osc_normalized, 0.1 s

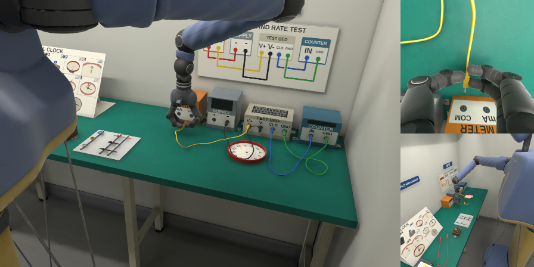R 696 -322 38, 4 0 -100, 8 100 0, 3, tips 0 -15 159, 15 8 160, -15 12 160. Base. Camera -487 -603 660, 87 15 -47, 19 -98 4

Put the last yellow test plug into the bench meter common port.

[0.067, -0.010, 0.009, 0.002, 0.002, 0.013, 1.00, 0.000, 0.000, 0.000, 0.000, 0.000, 0.000, 0.000, 0.000, 0.000, 0.000, 0.000, 0.002]
